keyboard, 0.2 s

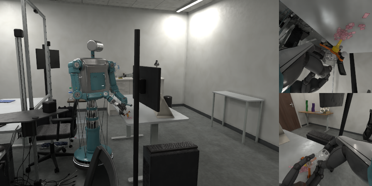R -177 513 1984, 56 77 30, 45 2 -89, 32, tips 15 24 124, 24 70 125, 6 71 125. L -153 539 2008, 32 -12 -94, 58 -76 30, 25, tips 16 -29 123, 23 -70 125, 6 -69 124. Base. Camera 626, 0 17 99, 100 -1 0

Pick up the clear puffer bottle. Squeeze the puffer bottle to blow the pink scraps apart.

R> x20 thumb 2 10 -6 index 0 -7 -2 middle 0 -7 -3 L> x25 thumb 0 -8 -5 index -1 7 -3 middle 0 7 -3
